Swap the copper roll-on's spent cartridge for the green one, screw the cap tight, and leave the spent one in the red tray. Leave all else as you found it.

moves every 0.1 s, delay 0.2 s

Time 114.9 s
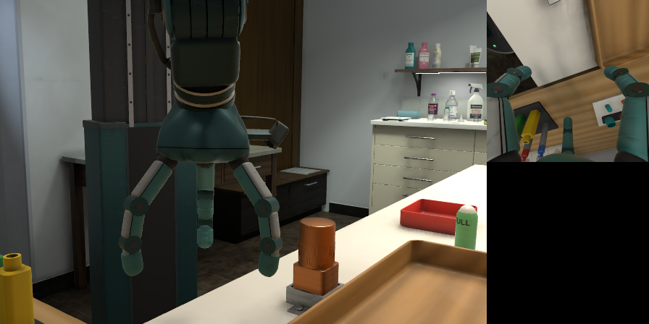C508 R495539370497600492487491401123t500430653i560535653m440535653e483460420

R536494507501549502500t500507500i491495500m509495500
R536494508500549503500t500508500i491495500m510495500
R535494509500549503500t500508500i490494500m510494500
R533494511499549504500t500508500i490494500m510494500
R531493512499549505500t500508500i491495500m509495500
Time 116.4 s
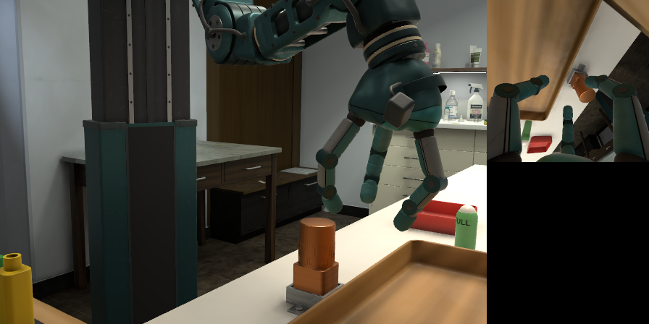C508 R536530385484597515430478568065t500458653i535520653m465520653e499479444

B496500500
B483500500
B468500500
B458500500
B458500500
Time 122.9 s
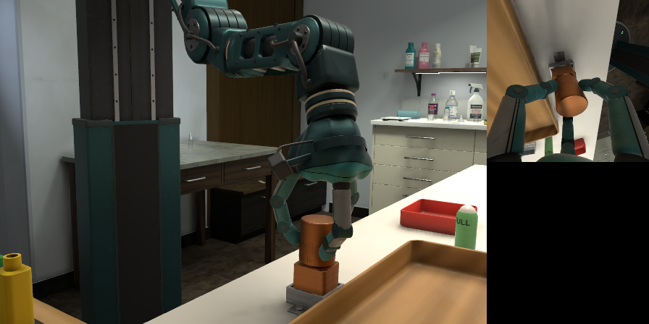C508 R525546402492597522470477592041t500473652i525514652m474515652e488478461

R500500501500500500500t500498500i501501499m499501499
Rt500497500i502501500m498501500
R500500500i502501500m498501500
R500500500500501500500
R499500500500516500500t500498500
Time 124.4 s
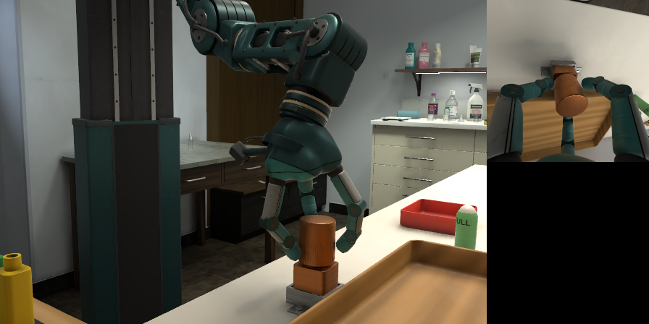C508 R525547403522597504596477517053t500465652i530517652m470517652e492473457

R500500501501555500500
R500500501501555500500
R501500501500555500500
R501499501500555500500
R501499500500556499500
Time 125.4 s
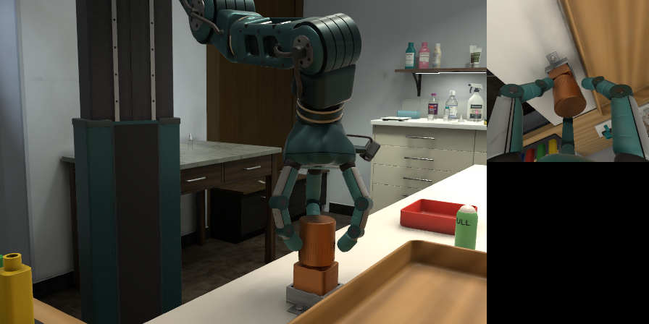C508 R525546403494597478478477405053t500465652i530517652m470517652e491470453

R500500499499556499500
R500500499499555499500
R500500499500555500500
R500500498500555500500
R500500498500555500500t500501500
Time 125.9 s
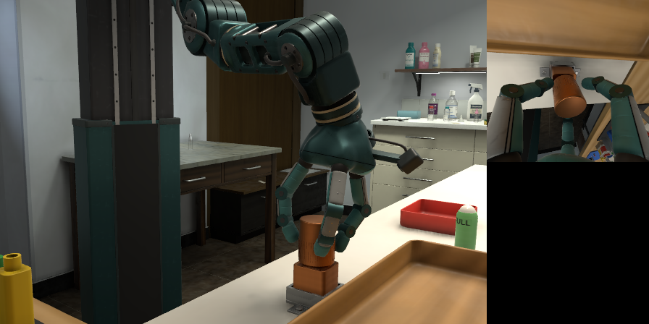C508 R525546402478597493407477471053t500465652i530517652m470517652e488475457

R500501499499555500500t500505500i496498500m504498500
R500501500499555500500
R500500500499538499500t500505500
Rt500505500i496498500m499500500
Rt500499500i496498500
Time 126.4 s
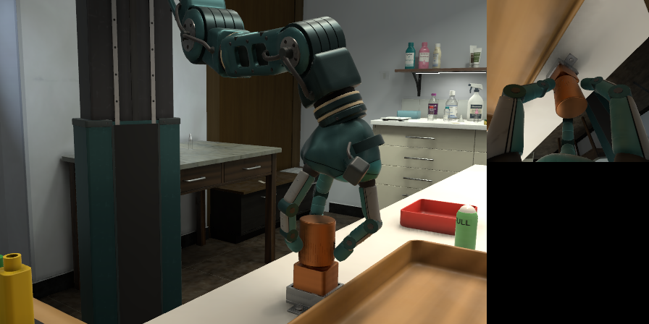C508 R525547402483597515426477564046t500469652i527515652m472516652e487478461

R500500500500498501500t500501500i499499500m502499500
R501500501501483501500t500508497i491495496m511494496
R501500502501461500500t500515494i483490492m519489492
R501499502500448500500t500518493i479488489m522487490
R500499502500445500500
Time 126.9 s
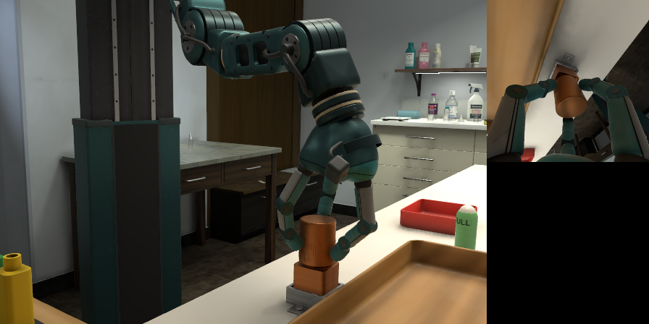C508 R525547402481597513419477554042t500471652i525514652m473515652e487478460

R500499502500445500500
R499499501500445500500i481489491
R498499501501445500500
R498499500501445500500
R498499500500445500500
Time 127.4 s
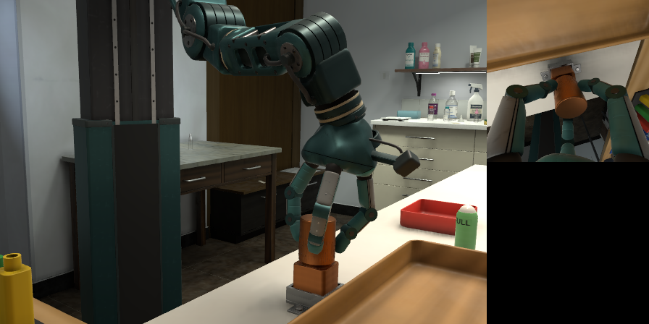C508 R525546403481597488417477449040t500472652i524514651m474515652e488475457

R498499500500445501500
R498499499500445501500
R498499499500445501500
R498499498499446501500
R498499498499445501500
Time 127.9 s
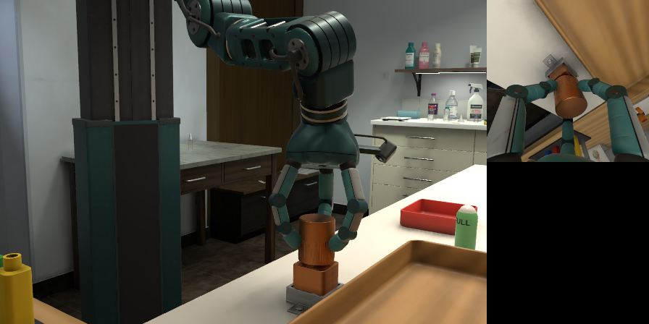C508 R525546403499598478491478403040t500472652i524514651m474515652e491470453

R498499497499445501500
R499499497499445500500
R499499497499445500500
R500499497499445500500
R501499497499444500500
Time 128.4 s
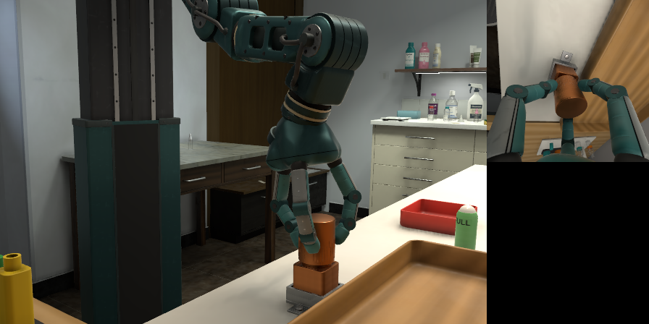C508 R524546403519597488578477442040t500472652i524514651m474515652e493470454

R501499497498444500500
R502500497498445500500
R502500497499445500500
R502499498499445499500
R502500498499445499500
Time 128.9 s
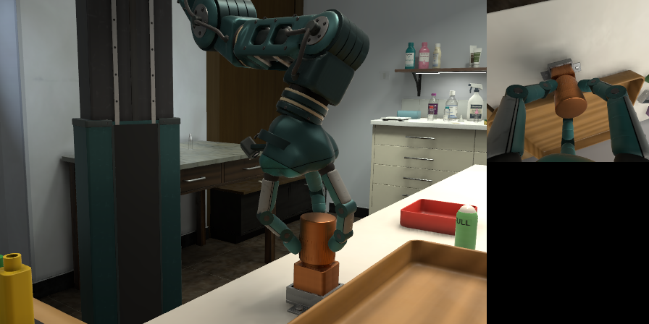C508 R524546402519597512585477547040t500472652i524514651m474515652e492473457

R502500499499445499500
R502500500499445500500
R502500500500445500500
R502500500500446499500t500515494i483489492m519489491
R501500500500462499500t500507498i492495497m509495497
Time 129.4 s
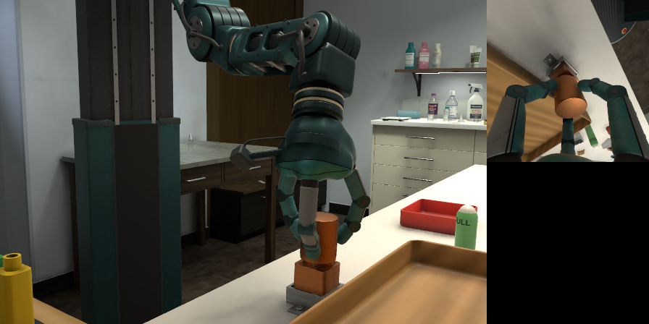C508 R525546402500597523502477597040t500472652i524514651m474515652e489477461

R500500500500483499500t500499500i500500501m500500501
R499500501500496500500t500499500i501500500m499501500
Rt500498500i501501500m499501500
R500500500500500500500i501501499m498501499
Rt500497500i502501500m498501500
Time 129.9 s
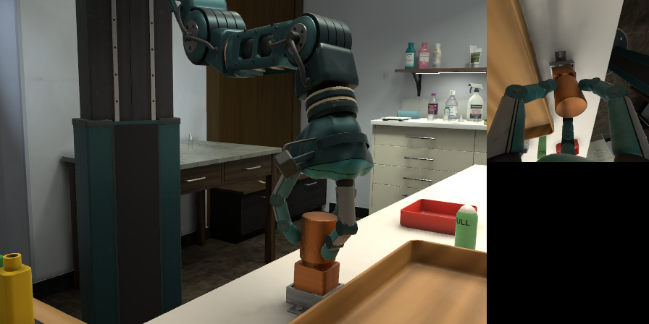C508 R525546402492597521468477592044t500470652i525515652m472516653e488478461

R500500500m498501500
Ri501501500m499500500
hold
Ri501501500
R500500500500514500500t500499500i502501500
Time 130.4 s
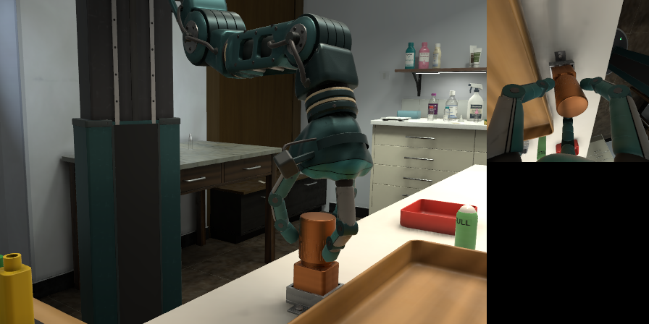C508 R525546402492597521468477592049t500467652i528516652m470517652e488478461

R499500500500534500500
R498500500500546500500t500499500
R499500500500550500500
R499500500500551500500m499500500
R499500500500550500500t500501500m500500501
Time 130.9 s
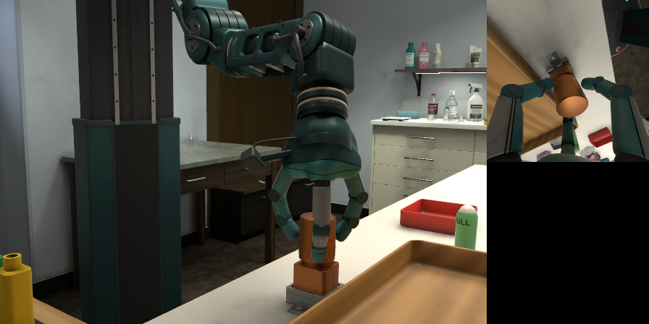C508 R525546402506597522527477593052t500466652i529517652m471517652e489477461

R499500501500550500500t500505500i497498500m504498500
R499500501500549501500
R500499500500534501500t500505500i497498501m505497500
Rt500505500i500500501m504498500
Rt500505500i501500500m501499500
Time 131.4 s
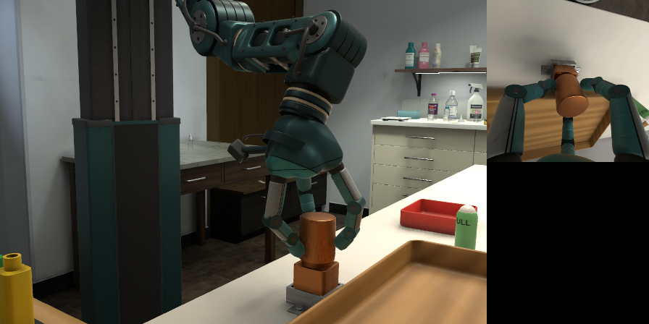C508 R525546402520597509588478541045t500471652i528516652m474515652e492474458

R500500500500498500500t500505498i493496497m506497497
R501500500500484500500t500510496i483490493m514492494
R501500499500465500500t500516493i476486489m522488489
R501499499500454500500t500516493
R501499500500452499500m521488490
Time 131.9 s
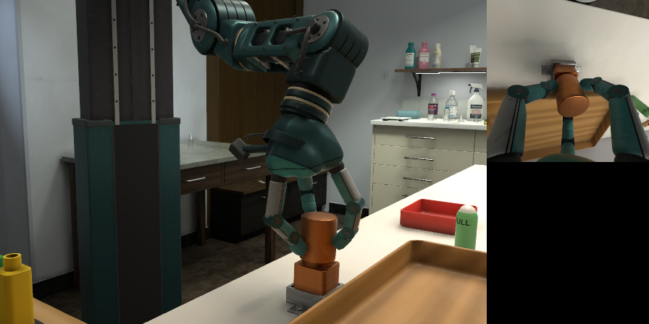C508 R525546402517598514576478561040t500473652i526515652m475514652e491475459

R502499500500452499500
R501499500500451500500
R501499500500451500500
R501499500500452500500
R501495500500466500500
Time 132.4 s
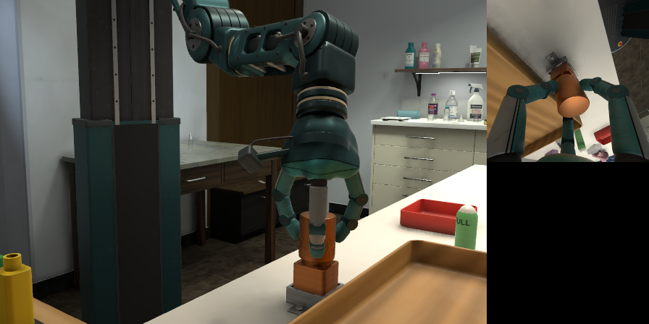C508 R525545402499597523498477597040t500474652i526515652m476514652e489478461

R500490500500486499500
R499491500500497499500
R499496501
hold
hold
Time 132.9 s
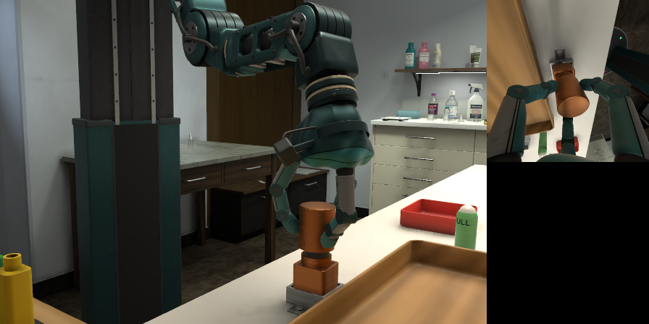C508 R525542402493597521469478592040t500474652i526515652m476514652e488479462

R501481500
R502465504m522489490
R508471521m522489490
R514488540m522489490
R518502548501499501500m522489490
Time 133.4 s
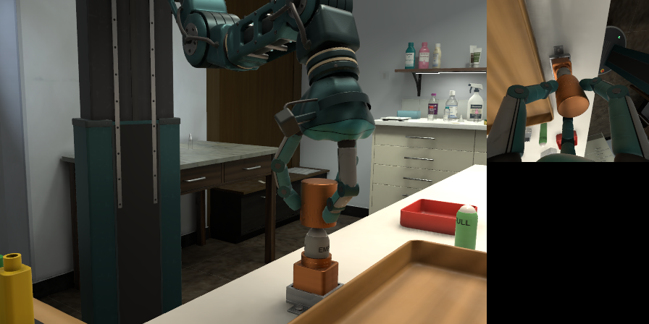C508 R527532406493598521469478592040t500474652i526515652m476514652e488480464

R518512546m522489490
R514528534i477488490m522490490
R508543519i477488490m522490490
R503551508i477488490m522490490
R500550502i477488490m522490490
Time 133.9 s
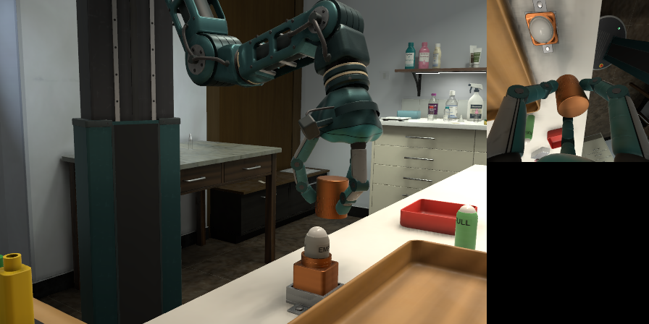C508 R534543426492597521468477592040t500474652i526515652m476514652e487487477

R500539500i477488489m522490490
R500525500499500499500t500511496i483491493m517492493
R500512500t500504499i494497498m506497498
R500503500499501500500t500499500i501500500m499500500
Rt500499500
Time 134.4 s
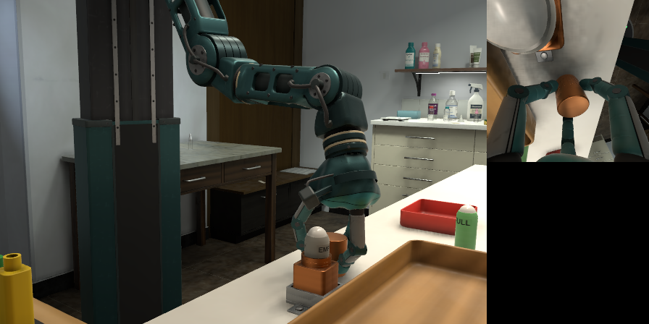C508 R534561426492597522468477592041t500473652i527515652m475514652e488487477

Rt500498500i501501500m499501500
Rt500498500i501501500m498501500
Rt500494500i504502500m495503500
R500500500t500494500i504502500
Rt500495500
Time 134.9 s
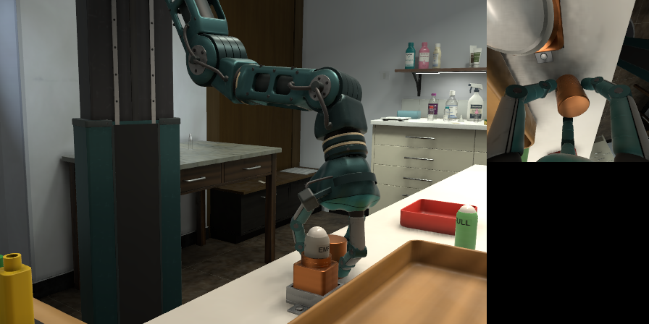C508 R534561426492597521469478592048t500469652i529517652m472516652e488487477

R500496500i501500500
R500478500498500499500
R499458500495500498500
R497449498493500498500
R495450494493501498500t500502500i498499500m502499500
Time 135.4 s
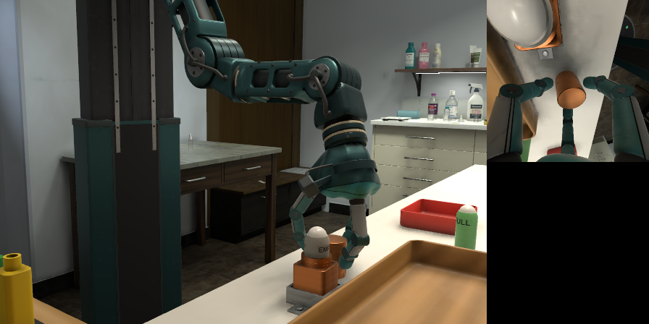C508 R534551426494598517468482593056t500464652i532518652m469518652e486489480

R493464484494506499500t500504500i496498500m504498500
R490479475495513499500i496498500
R487490466495516499500
R485497462495517500500t500507498i491495497m509495497
R485505464495516500500t500501500i498499500m502499500
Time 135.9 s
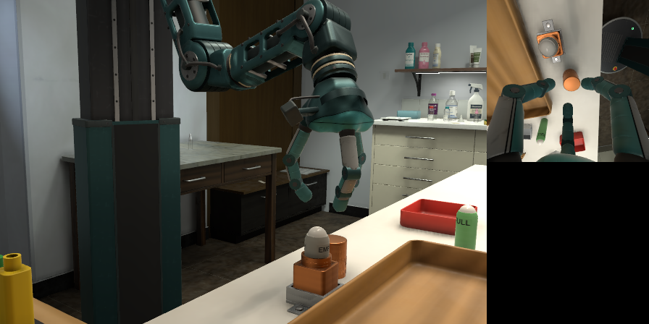C508 R529535413499600505486495599047t500468652i528516652m473516652e484488478

R487511469495513500500t500505499i493496498m506496498
R492517482497508500500t500497502i503502502m496502502
R497521494t500500501i501500501m499501501
R499523500t500501500i499499500m501499500
R500522501t500502500i499499500m501499500
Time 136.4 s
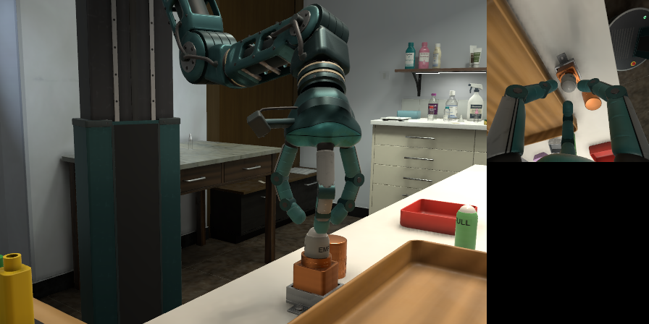C508 R525542402500600500503500600041t500470652i525514652m475514652e485486472

R500513500t500505500i496498500m503498500
R500504500m503498501
Rt500505500i497498500
Rt500505500i496498500m504498500
Rt500505500i496498500m504497500
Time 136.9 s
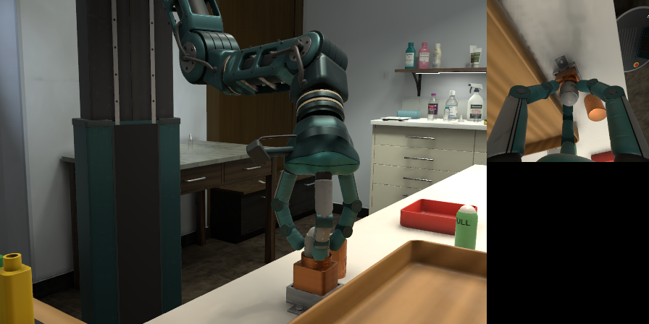C508 R525548402500600500503500600032t500476652i521512652m479512653e485486472

Rt500505500i501500500m501500500
Rt500503499i496497498m505497498
Rt500508496i488493494m512493494
R500498500t500513493i481489490m519489489
R500487500t500514493i481489490m520489489
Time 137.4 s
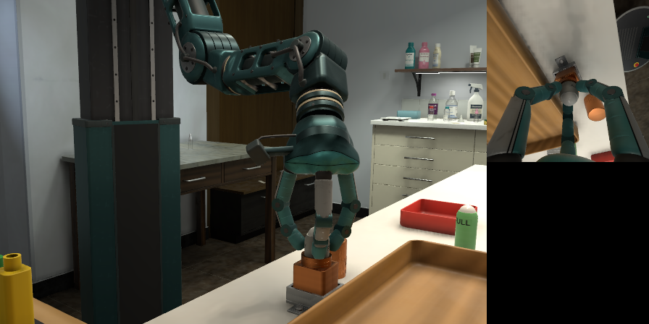C508 R525548402500600500503500600027t500480652i520511652m480511653e485486472

R500475500
R500470500
R500468500
R501463500
R505460503500499500500
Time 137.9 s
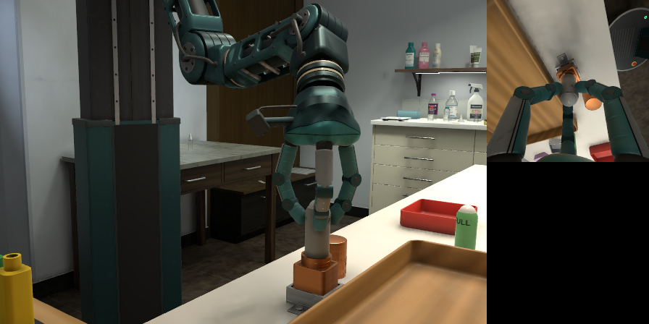C508 R525535402500600500503500600025t500481652i519511652m481511652e485486472

R518469512500495500500
R531483521501491500500
R539494526501489501500
R541498527500489500500
R541500527500489500500
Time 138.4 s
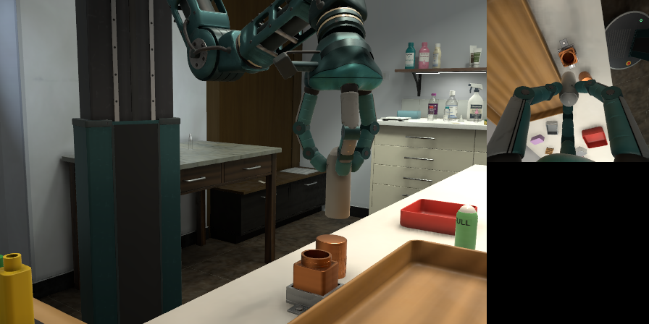C508 R536522410500600500491500600025t500481652i519511652m481511652e491484473

R541500527500489500500
R541499527500489500500
R538499525501490499500
R524500516501494499500
hold
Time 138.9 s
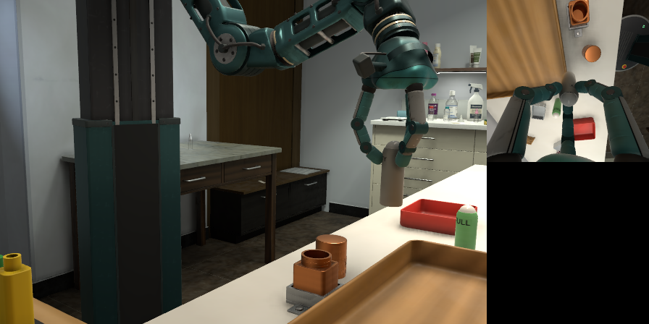C508 R558522425500600500471500596025t500481652i519511652m481511652e501481478

hold
hold
hold
hold
B500500503
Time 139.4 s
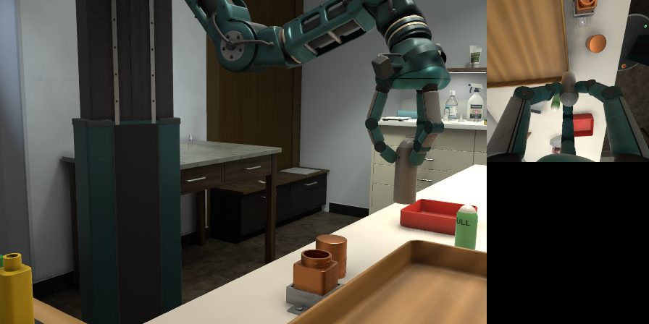C508 R560522426500600500470500595025t500481652i519511652m481511652e502481478

Ri481491491m520490490 B501500513
Ri481491491m520490490 B502500528
R501500501i481491491m520490490 B503500542
Ri481491491m520490490 B503500553
Ri481491490m520490490 B504500563
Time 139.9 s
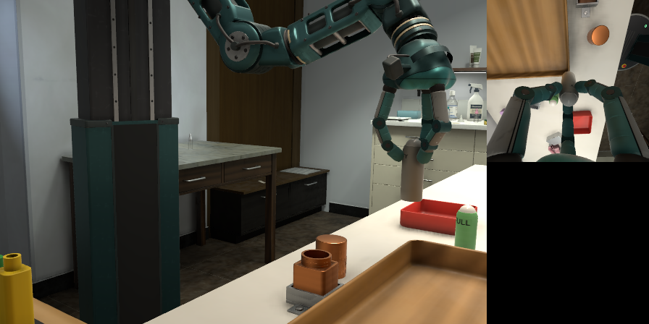C508 R569522437500600500461500592025t500481652i519511652m481511652e505481482

R501499502i481491490m520490490 B504500569
Ri481491490m520490490 B505500573
Ri481491491m520490490 B505500574
Ri481491491m520490490 B505500573
Ri481491491m520490490 B504500567
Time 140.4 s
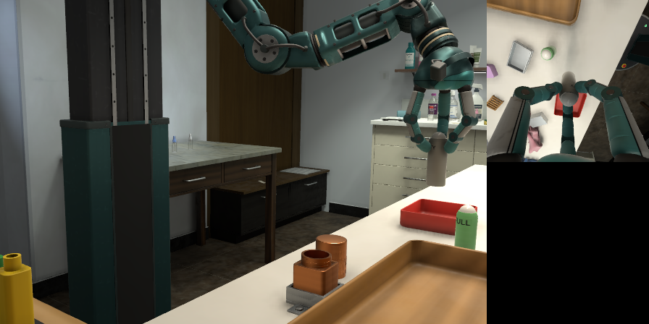C508 R588522467500600500440500580025t500481652i519511652m481511652e515480497

Ri481491490m520491490 B504500559
Ri481491490m520491490 B503500548
R499500499i481491490m520491490 B503500536
R499500498i481491490m520491490 B502500522
Ri481491490m520491490
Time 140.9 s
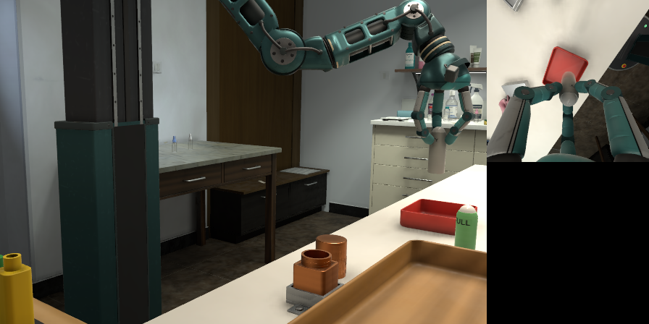C508 R598522496500600500425500566025t500481652i519511652m481511652e521481510

R500500498i481491490m520491490
Ri481492490m520491490
Ri481492490m520491490
Ri481492491m520491490
Ri481492491m520491490
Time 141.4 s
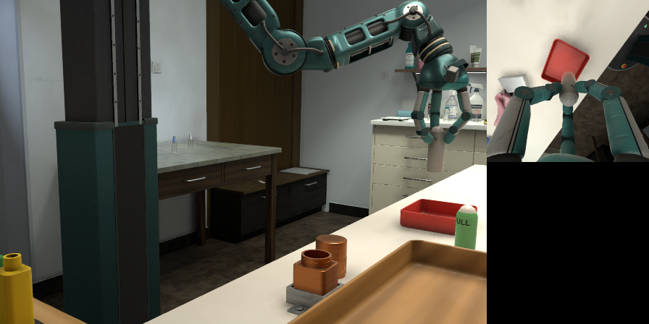C508 R598522498500600500424500565025t500481652i519511652m481511652e521481511

Ri481492491m520491490
Ri481492490m520491490
Ri481492490m520491490
Ri481492490m520491490
R500504500i481492491m520491490
R500518500i481492491m520491490
R500532500i481492491m520491490
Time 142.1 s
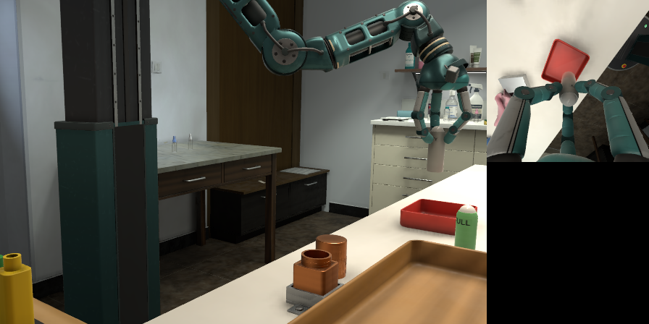C508 R598522497500600500424500565025t500481652i519511652m481511652e521481511

R500539500i481492490m520491490
R500539500i480492490m520491490
R500538500i480492490m520491490
R500534500i480492491m520491490
R500524500i480492491m520491490
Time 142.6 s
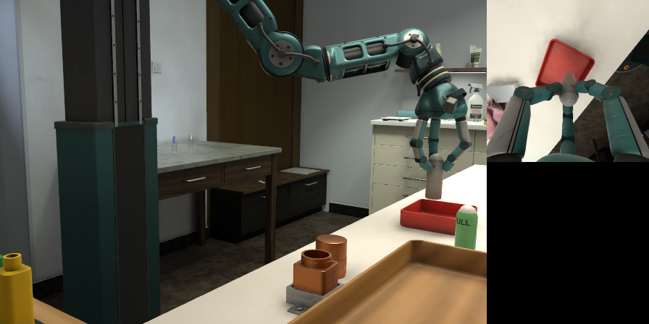C508 R598540497499600500424499565025t500481652i519511652m481511652e519482511

R500513500t500509496i486495494m515494494
R500505500t500503499i496498498m504498498
Rt500499500i501500500m499500500
Rt500499500m499501500
Rt500498500i501501500m499501500
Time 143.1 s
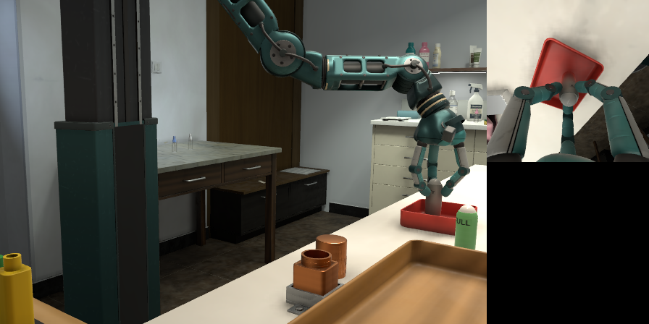C508 R598549498500600500424500565028t500480652i520511652m480512652e520481511

Rt500498500i502501500m498501500
Rt500492500i506503500m495503500
Rt500491500i507504500m494504500
Ri505503500m496502500
hold
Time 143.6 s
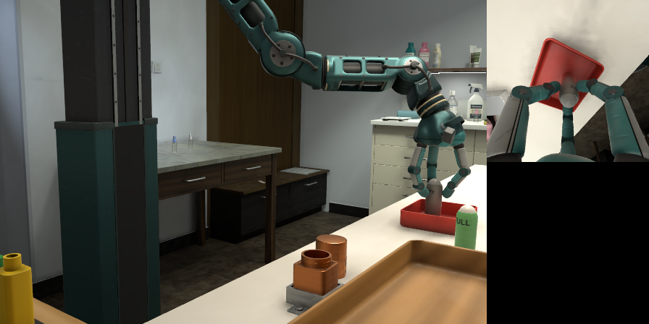C508 R598549498500600500424500565040t500472652i525514652m475515652e520481511

R500495500
R500479500
R500465497500501500500
R498467484500503500500
R495477468500506500500
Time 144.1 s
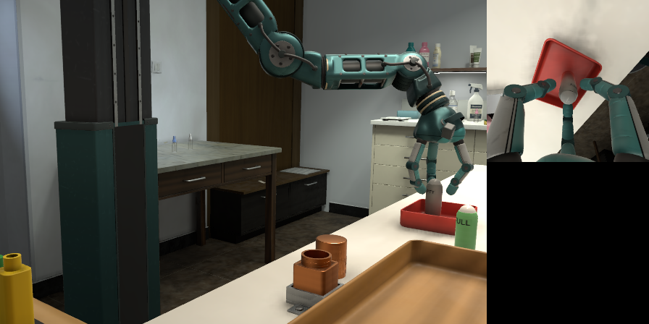C508 R598541497500600500425500566046t500469652i527516652m473515652e519482511

R493489455500508500500
R493498449500509500500
R492502447500509501500
R492502447500509501500
R492501447499509500500
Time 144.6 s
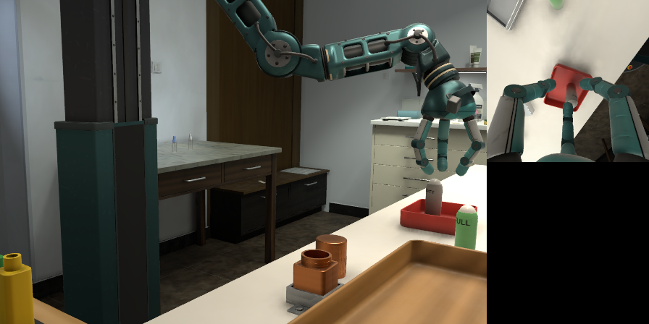C508 R595535477500600500433500575046t500469652i527516652m473515652e519481501

R492501447499509500500
R492501447500509500500
R493501452500508499500
R495501471499505499500
R498500491499502500500
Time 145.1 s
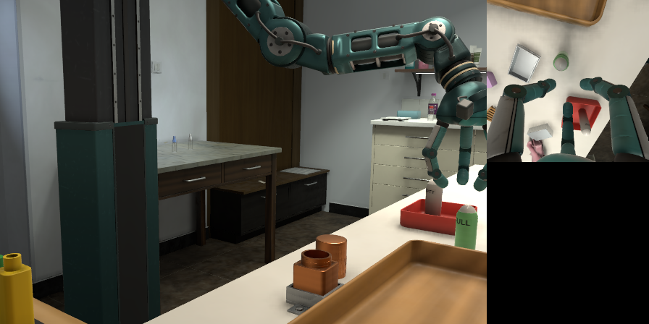C508 R591536448500600501447499585046t500469652i527516652m473515652e522475488

hold
hold
hold
R500503500
R501514500
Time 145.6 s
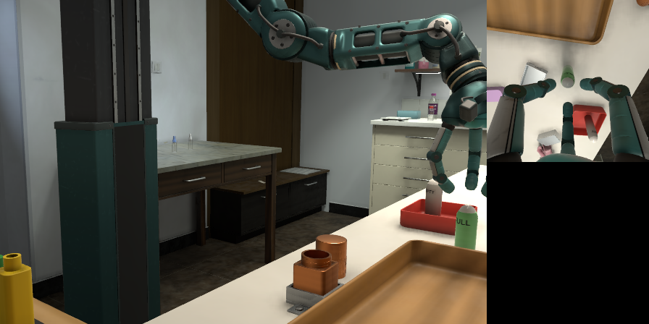C508 R591536443500600500450500586046t500469652i527516652m473515652e522475487

R501525500t500502500i498499500m502499500
R501530501i497498499m504498499
R501528501t500506498i492495497m509495497
R501517501t500503500i497498500m503498500
Rt500503501i498499501m502499501
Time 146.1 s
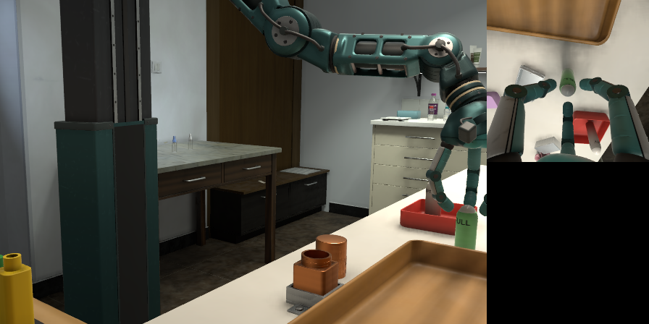C508 R591547443500600500450500586041t500471652i525515652m476514652e525472486

Rt500502502i499500502m501499502
Rt500504501i497498501m503498501
Rt500505500i496498500m504498500
Rt500506500i496497500m505497500
Rt500503499i498499499m503498499
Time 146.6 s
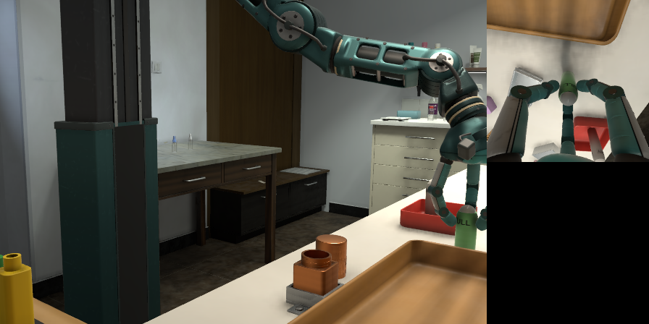C508 R591550444500600500450500586030t500477653i520512653m480511653e526471486

Rt500508496i491495495m510494495
R500497500t500513493i483490491m517490490
R500479500t500516492i480489489m520489488
R499460499t500515493m519489489
R493453496500501500500
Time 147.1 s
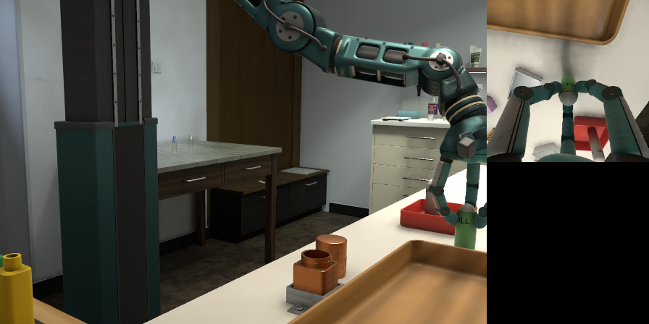C508 R591546443500600500450500586026t500479652i519511652m482510652e524473486

R484458491500503500500
R472475483500507501500
R462491476501510501500
R457498473501511501500
R456499474500511500500
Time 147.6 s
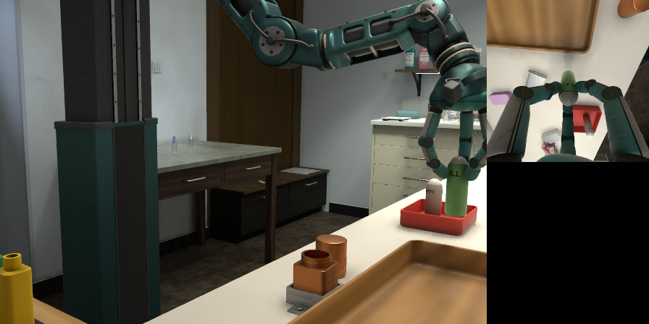C508 R580529437500600500458500591025t500479652i519511652m482510652e516479486

R457500474500511500500
R457500474500511501500
R457500474500511501500
R457500474500511501500
R458500474500511501500
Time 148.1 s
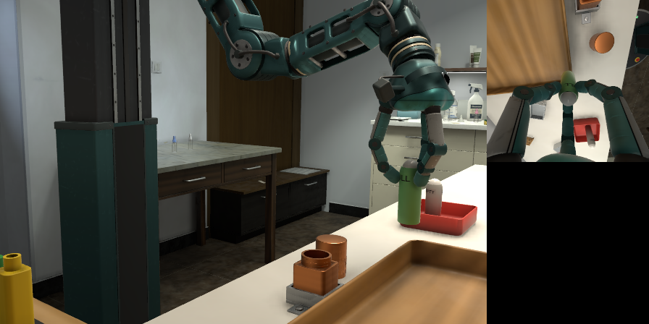C508 R557529422500600500478500597025t500479652i519511652m482510652e504484482

R457500474500511500500
R457500475500510500500
R458501475499510501500
R462505477499510501500
R468508481500508500500
